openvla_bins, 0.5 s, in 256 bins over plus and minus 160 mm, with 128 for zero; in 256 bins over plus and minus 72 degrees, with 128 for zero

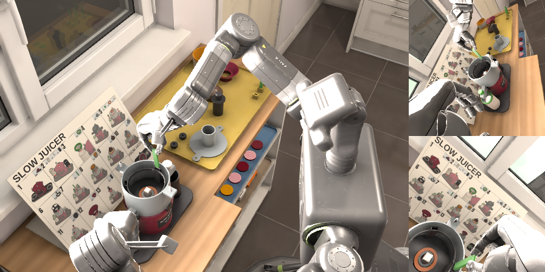R -133 35 1169, 1 68 74, -87 -36 34, 0, tips 15 36 124, 16 57 125, 7 45 63, -10 43 56, -22 42 50. L -149 228 882, 0 67 74, 7 74 -67, 32, tips 15 -23 124, 24 -70 125, 6 -70 125, -10 -40 66, -22 -39 59. Base. Camera 1957, 0 -68 -74

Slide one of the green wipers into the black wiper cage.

128 131 132 128 128 128 1 128 128 128 128 128 128 128 128 128 128 128 128 128 128 128 128 128 128 128 128 128 85 128 128 128 128 128 128 128 128 128 128 128 128 128 128 128 128 128 128
